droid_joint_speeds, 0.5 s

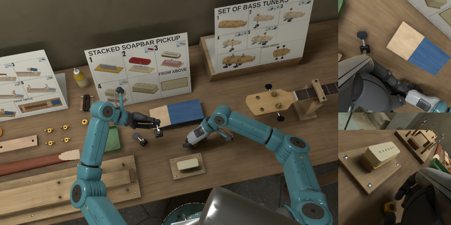R joints 56 24 -69 81 86 -65 -58, 436 -39 11, -1 0 -100, -19 98 0, 16, tips 17 25 106, 17 69 107, 6 43 74. L joints 57 31 -39 77 95 -96 111, 503 112 193, -23 -96 -15, -1 -15 99, 0, tips 15 -39 124, 24 -54 125, 6 -54 126. Torso joints 359. Base. Camera 119 138 1273, 36 -7 -93, -20 -98 0

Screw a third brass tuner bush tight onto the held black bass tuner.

[-0.02, -0.02, -0.01, -0.05, -0.01, 0.02, -0.04, 0.82, 0.000, 0.002, 0.002, 0.000, 0.004, 0.003, 0.000, 0.000, 0.000, 0.00, 0.00, 0.00, 0.00, 0.00, 0.00, 0.00, 1.00, 0.000, 0.000, 0.000, 0.000, 0.000, 0.000, 0.000, 0.000, 0.000, 0.000, 0.000, 0.000, 0.000]
